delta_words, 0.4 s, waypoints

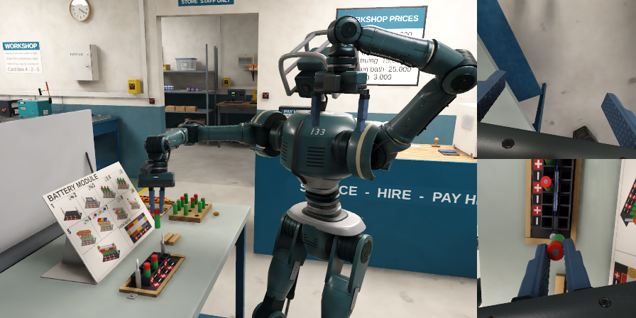R -260 431 1084, 2 97 -25, -100 0 -5, 17. L 235 116 845, 0 100 0, 68 0 -73, 110. Base. Camera 610, 0 23 97, 100 -1 0

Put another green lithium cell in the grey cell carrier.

R left 30 down 20 near 100 cw 13 close 17 L up 1 B501500500
